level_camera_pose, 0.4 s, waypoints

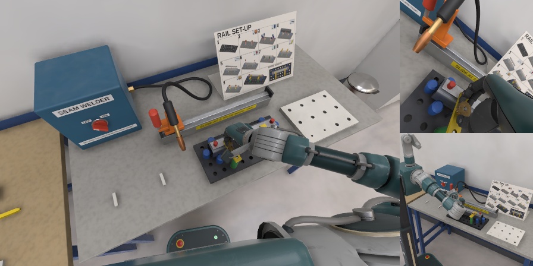R 111 583 292, 0 100 1, -38 -1 92, 20, tips 15 27 124, 25 61 126, 5 63 125, -10 43 56, -22 42 51. Base. Head -9 59. Camera 701, 0 86 51, 100 0 0
R528646323500600501462499592020t500500500i500500500m500500500r500500500l500500500 B500500500 E500500

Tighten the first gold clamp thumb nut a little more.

R528645323500600501462499593023t500499500i500501500m500501500r500499500
